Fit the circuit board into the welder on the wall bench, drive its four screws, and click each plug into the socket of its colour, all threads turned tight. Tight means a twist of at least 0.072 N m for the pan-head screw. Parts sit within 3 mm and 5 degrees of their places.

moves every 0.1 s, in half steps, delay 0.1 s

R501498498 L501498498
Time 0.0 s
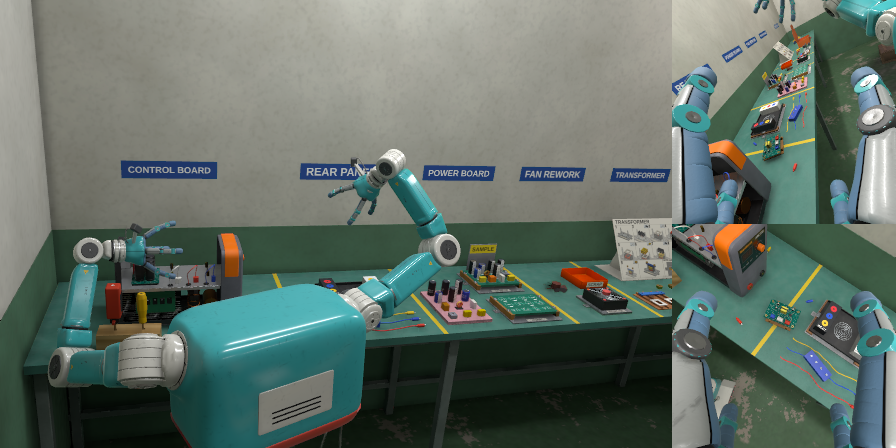C519 R518624666456574551590538524126t500427623i572500623m500572623r428500623e582644626 L394652611588509546547469417126t500573623i573500623m500427623r427500623e351706545

B500500498
B500500493
B500500484
B500500474
R506496496 L505496498 B500499467
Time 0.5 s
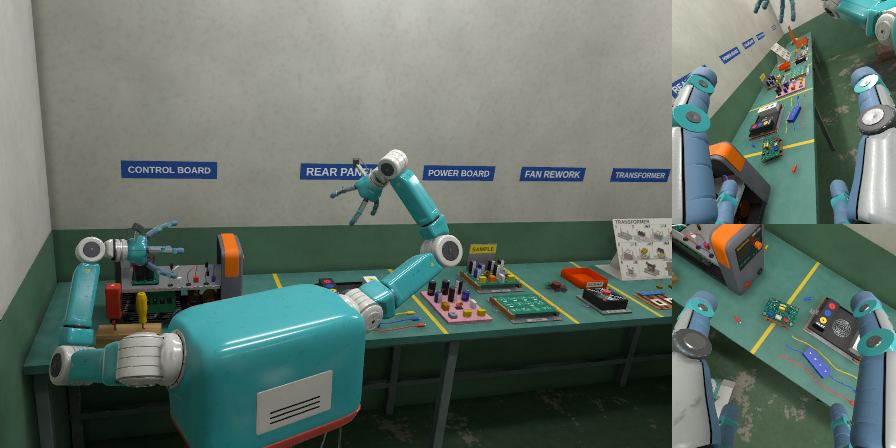C519 R521625665457574552590537521126t500427623i572500623m500572623r428500623e583644624 L395652613589509544544469416126t500573623i573500623m500427623r427500623e351707547

B500498461
B500497455
B500496448
B500495443
L502498501 B500493438
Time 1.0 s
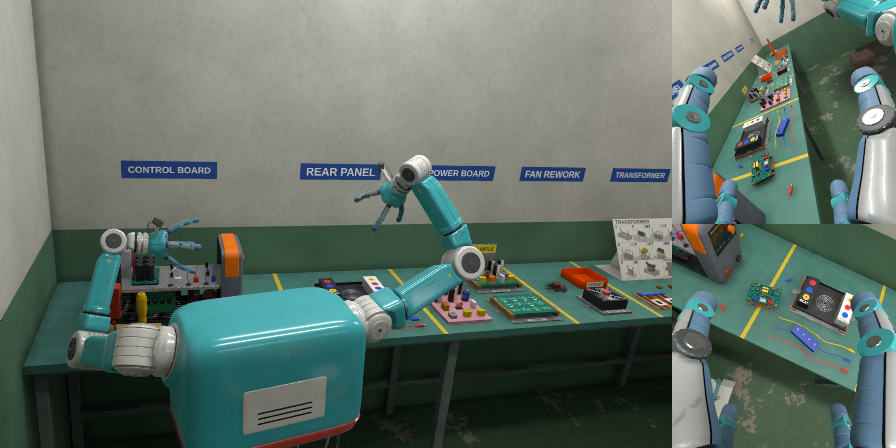C519 R541624654466574558592538506126t500427623i572500623m500572623r428500623e594645605 L408652623595509529530469410126t500573623i573500623m500427623r427500623e353707565

R502498501 L501498503 B500491432
B500490428
R501498498 B500487427
B500485425
B499483423
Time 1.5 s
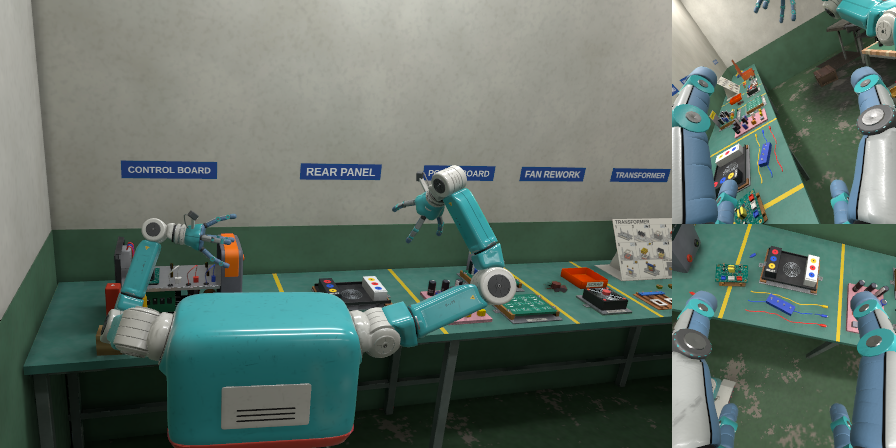C519 R567624631482574565591538482126t500427623i572500623m500572623r428500623e606645571 L431652637600509503505469405126t500573623i573500623m500427623r427500623e362706594

B499481421
B500478418
L503498499 B502476417
R502498501 B502474420
B503471423
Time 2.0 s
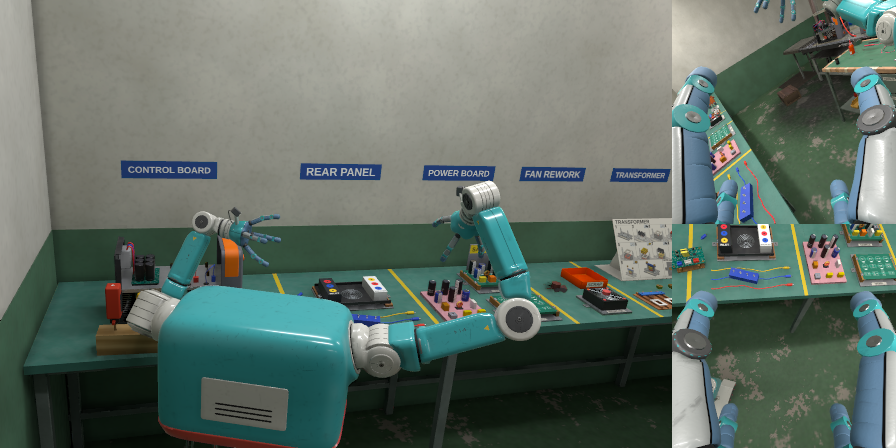C519 R589624597503574567581538455126t500427623i572500623m500572623r428500623e608645528 L462652644596509472476469408126t500573623i573500623m500427623r427500623e382706624

B505469425
B506467431
B505466446
R497498503 B504464452
B504462450
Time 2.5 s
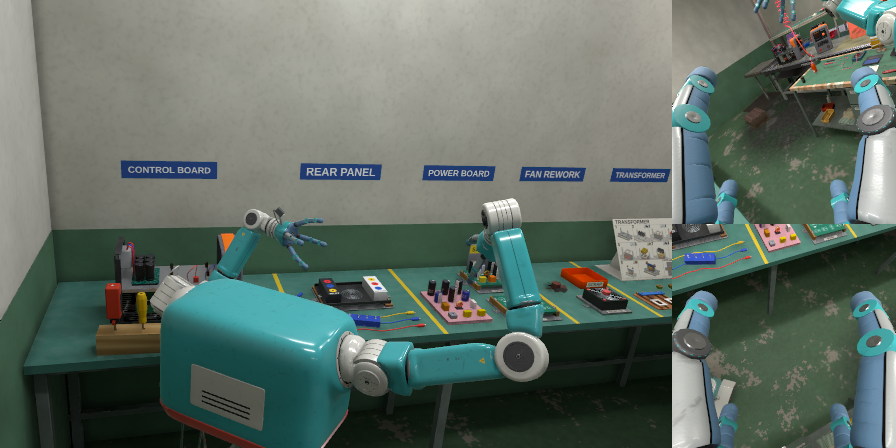C519 R600624561522574564565538434126t500427623i572500623m500572623r428500623e598645489 L491652643584509446451469419126t500573623i573500623m500427623r427500623e411706647

B504460453
L502498501 B503459465
B502457474
B502456477
R501498498 B501455477
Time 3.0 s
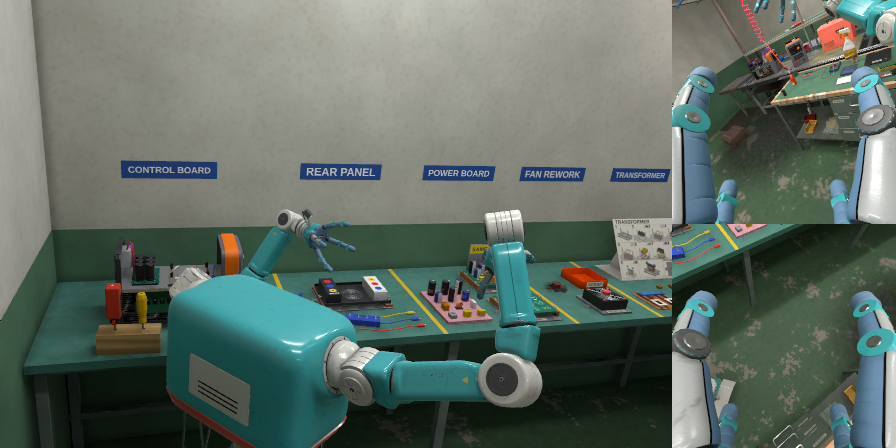C519 R602624539534574558551537423126t500427623i572500623m500572623r428500623e586645467 L510652639572509431436469429126t500573623i573500623m500427623r427500623e433706658

B501454489
B500453493
B500453497
B503452499
L498498499 B512452496
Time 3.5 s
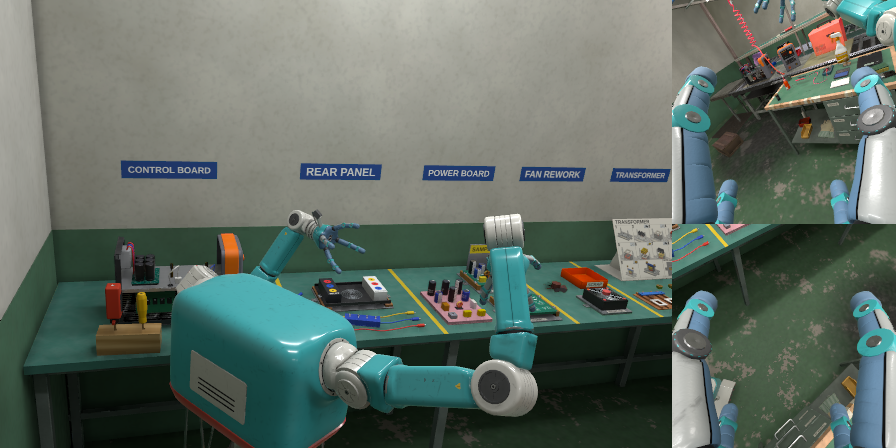C519 R602625532537574556547538420126t500427623i572500623m500572623r428500623e581645461 L516652637568509427433469433126t500573623i573500623m500427623r427500623e441706661

B525452504
B536453506
B545454503
B553455500
B560455498
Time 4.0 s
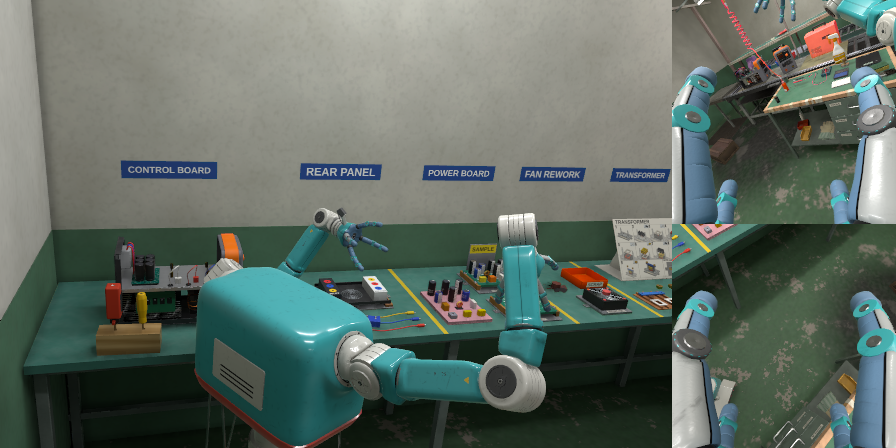C519 R614625536541574553541538417126t500427623i572500623m500572623r428500623e586645464 L536652647563509423428469438126t500573623i573500623m500427623r427500623e460707675

L502498501 B564455497
B564456497
R498496499 B563456498
B559456500
B552456502
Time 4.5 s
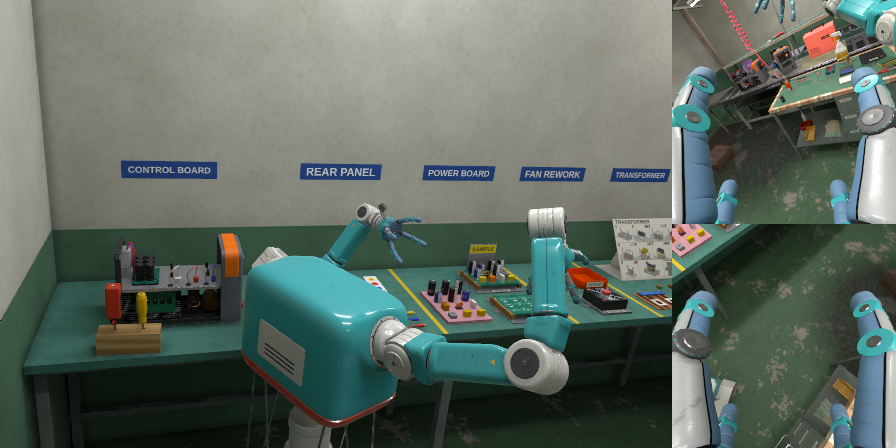C519 R637624549546574550533538413126t500427623i572500623m500572623r428500623e602645479 L569652667555509417423469445126t500573623i573500623m500427623r427500623e495706700

B544456506
B533456510
B522456514
hold
hold
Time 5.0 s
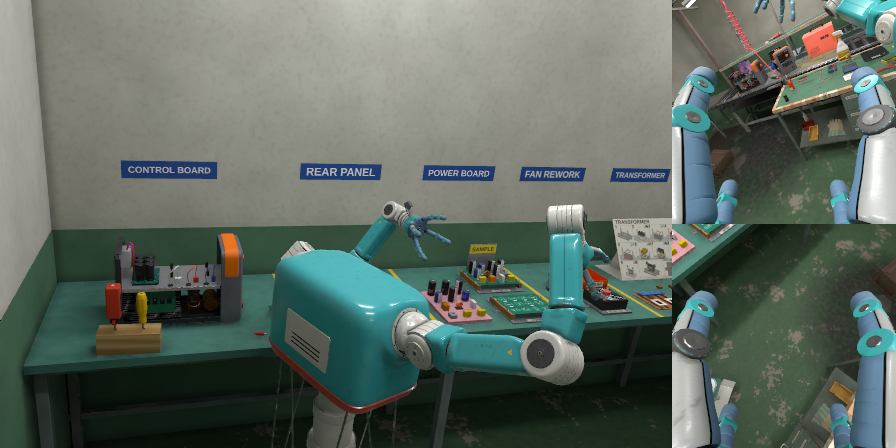C519 R650624555548574547529537412126t500427623i572500623m500572623r428500623e613645489 L588652676551509415420469449126t500573623i573500623m500427623r427500623e519706715

R496498499
hold
hold
hold
hold
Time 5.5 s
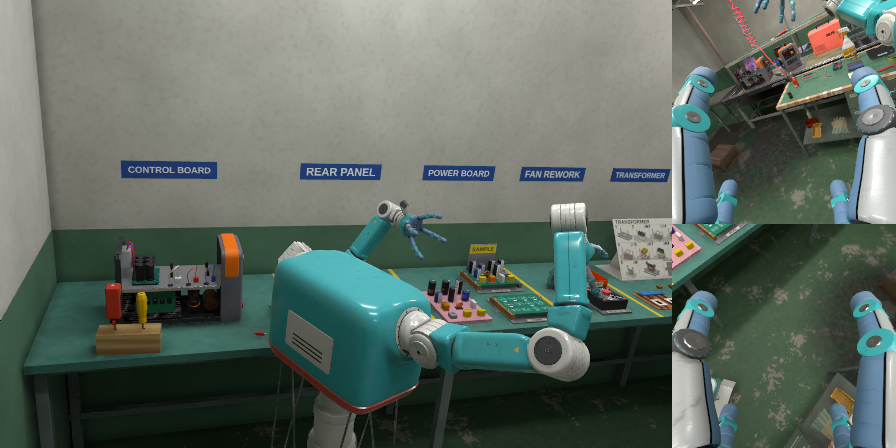C519 R651625560546574549532538413126t500427623i572500623m500572623r428500623e617644492 L584652678555509417422469446126t500573623i573500623m500427623r427500623e514706715

hold
hold
hold
B500500500
R498494499 L498492499
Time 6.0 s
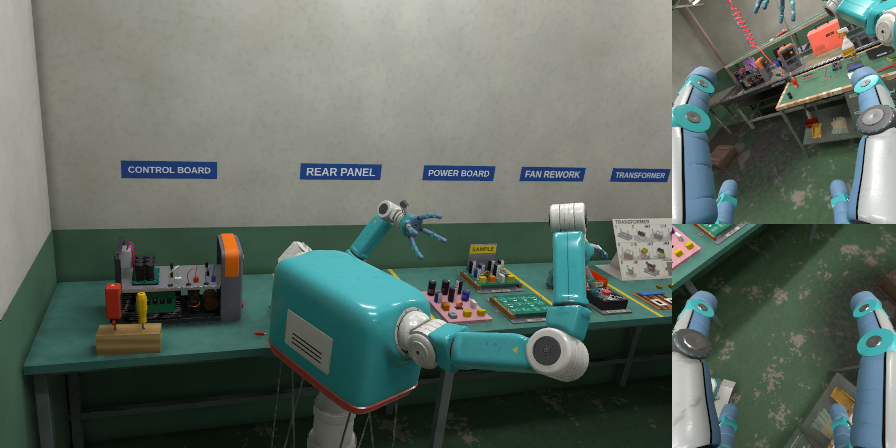C519 R651624560546574549532537413126t500427623i572500623m500572623r428500623e617644492 L584652678555509417422469446126t500573623i573500623m500427623r427500623e515706715

R502488501e500490500 L500486500e492484506
R494474492e501482498 L499476496e492472506
R489464488e501474498 L494466492e490464503
R498462499e499464497 L499462497e490458503
R504456506e496454499 L501454503e490450505
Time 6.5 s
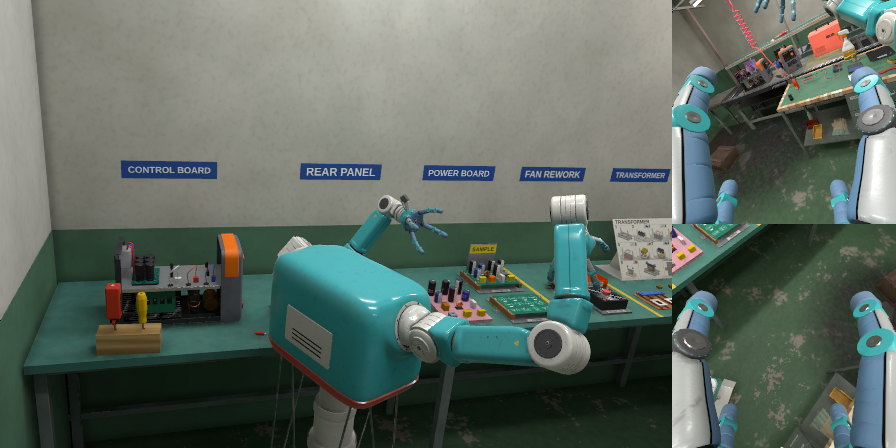C519 R650619559546574549532538413126t500427623i572500623m500572623r428500623e617640492 L584646678555509417422469446126t500573623i573500623m500427623r427500623e514701716

R501446504e494446500 L497446503e491446507
R496444499e494446500 L496444499e496446505
R497448497e494452498 L497450497e497450503
R500456500e496456499 L501456498e495454502
R500460500e499462497 L500460500e494460500
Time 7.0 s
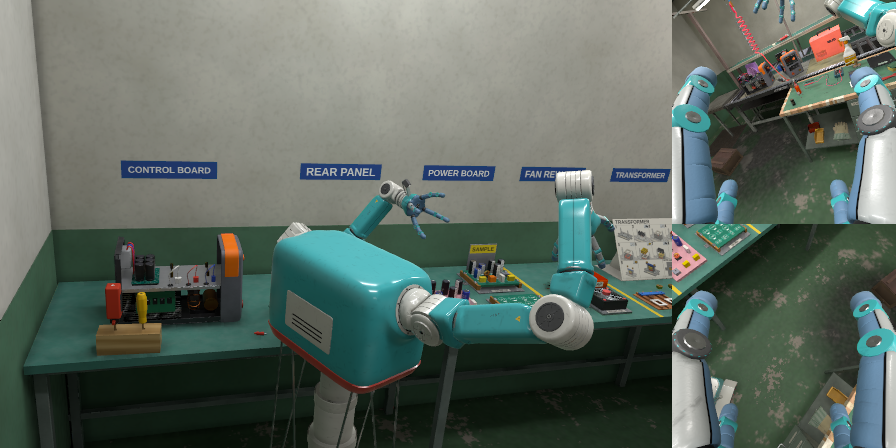C519 R651605559546574549532538413126t500427623i572500623m500572623r428500623e615626492 L584633678554509417422469446126t500573623i573500623m500427623r427500623e512687717

R498458499e499462497 L498460499e496460501
R498458499e499462497 L498458499e496460501
R498456499e498458499 L498456499e496456501
R500458500e501460498 L498458499e496458501
R500456500e498458499 L498456499e496456501
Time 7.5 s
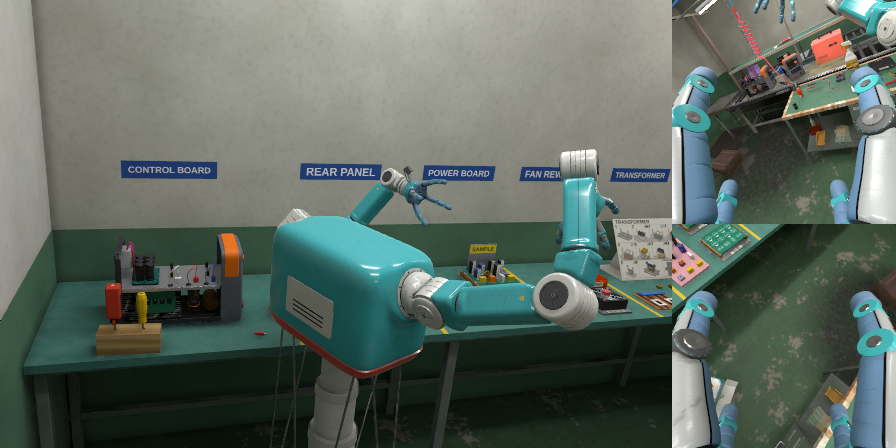C519 R651594559546574549532538413126t500427623i572500623m500572623r428500623e615615492 L584622678555509417422469446126t500573623i573500623m500427623r427500623e511675718

R498458499e501460498 L498458499e496458501
R498456499e501458498 L498456499e497456501
R498454499e500456500 L501454498e497454501
R498452499e498456499 L501452498e497454503
R498456499e500460500 L498456499e497458501
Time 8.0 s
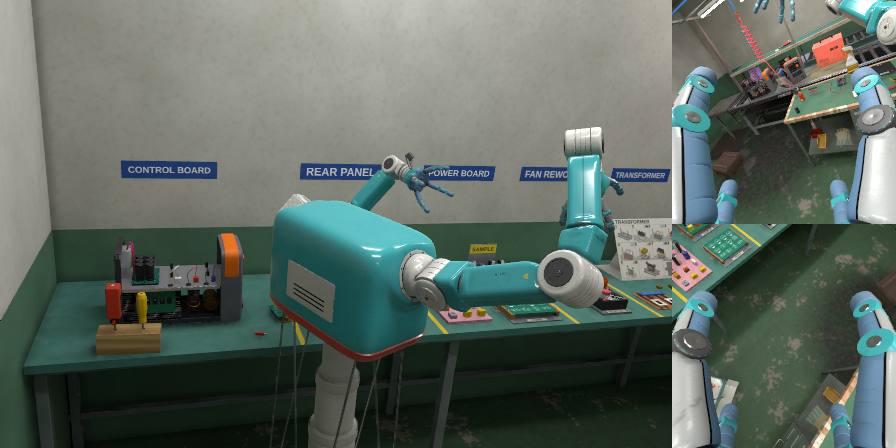C519 R651583560546574549532538413126t500427623i572500623m500572623r428500623e614603491 L584610678554509417422469446126t500573623i573500623m500427623r427500623e510663718

R498458499e500462500 L498458499e497460501
R500460500e500464500 L498460499e497460501
R501460498e500462500 L498460499e497460501
R498460499e501462498 L498460499e496460501
R498456499e500458500 L498454499e497456501
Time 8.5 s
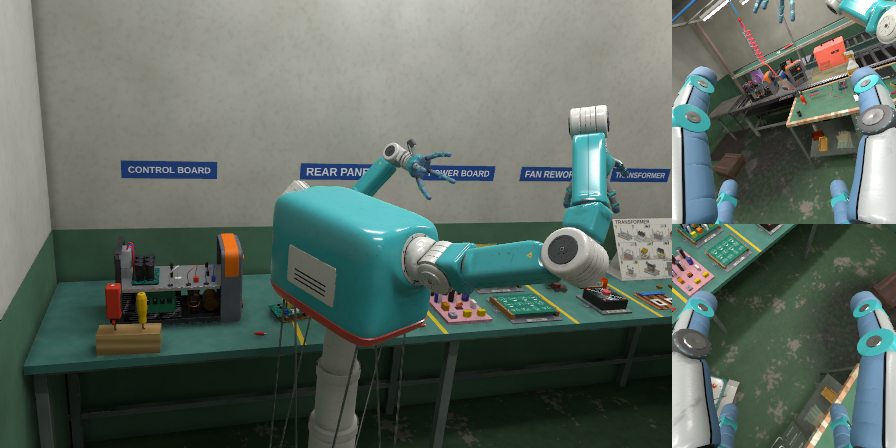C519 R651572560546574549532538413126t500427623i572500623m500572623r428500623e614592491 L584599678554509417422469446126t500573623i573500623m500427623r427500623e509651718

R498454499e502458501 L498454499e497456501
R498452499e500458500 L500454500e497454503
R498458499e502462501 L499458497e495458502
R498462499e502464501 L499460497e496460501
R499466497e508470501 L498466499e494464500
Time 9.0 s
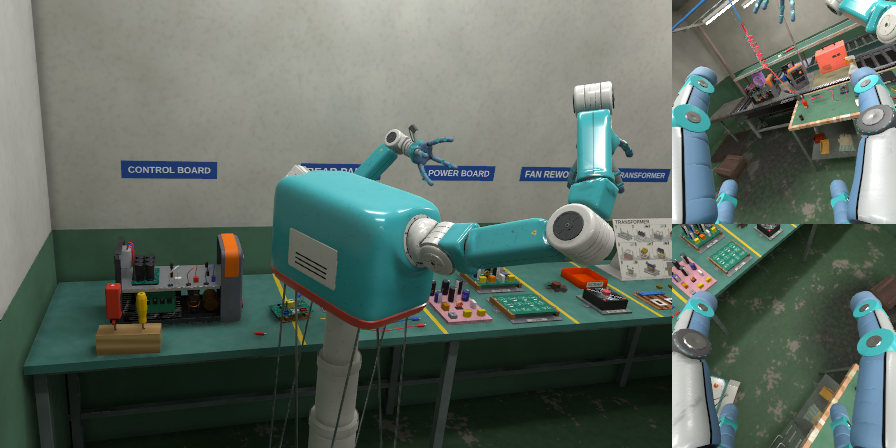C519 R651561560547574549532538413126t500427623i572500623m500572623r428500623e614580491 L584588678554509417422469446126t500573623i573500623m500427623r427500623e508639719

R499472497e512478502 L498472499e494470500
R498480499e508486503 L498480499e496480501
R500490500e504494501 L500490500e497490501
hold
hold
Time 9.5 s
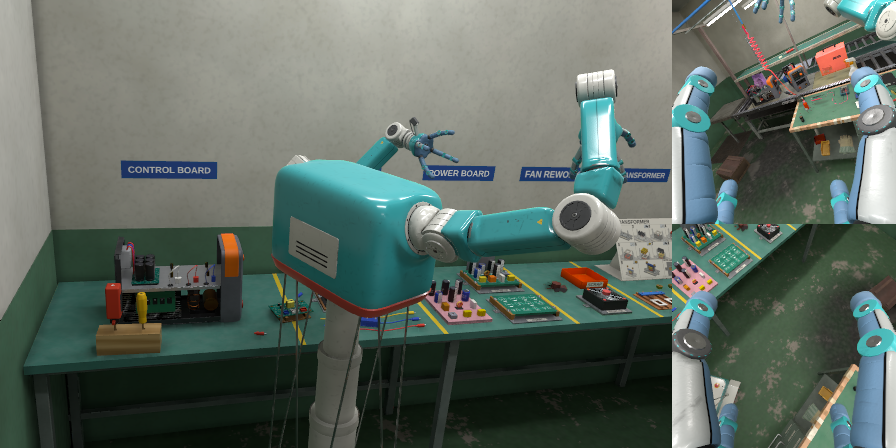C519 R651556560547574549532538413126t500427623i572500623m500572623r428500623e616575491 L584583678554509417422469446126t500573623i573500623m500427623r427500623e507632719

R498496499500498500500 L492514506502500501500t500497500i497500500m500503500r503500500
L485534514503498503500t500489500i489500500m500511500r511500500
L475556523507496511500t500488500i488500500m500512500r512500500
L469570527510494519500t500490500i489500500m500511500r511500500
L468570525514492526500t500493500i489500500m500511500r511500500
